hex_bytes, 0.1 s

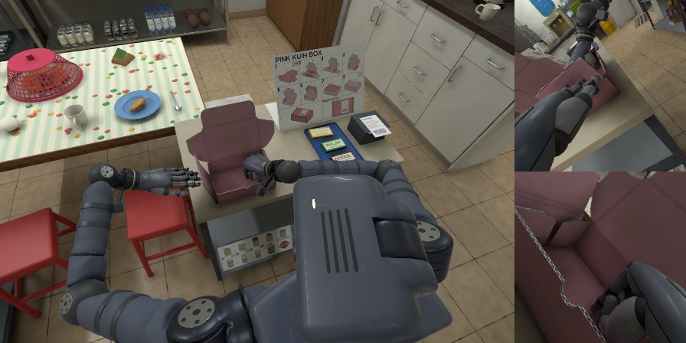R -14 802 576, -22 96 19, -72 -29 63, 0, tips 21 44 80, 17 47 124, 6 44 74, -10 40 66, -22 39 60. L -257 759 459, 24 97 8, -91 26 -32, 30, tips 55 -104 74, 26 -144 97, 4 -153 102, -17 -145 97, -40 -123 85. Base. Camera 1596, 2 80 60, 100 -3 0

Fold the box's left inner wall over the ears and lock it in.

800800800800800800FFF8008008008008008008008008008008008008008008008077597C3800800800AEF8008008008008008007FD80480E800800800800800800800800800
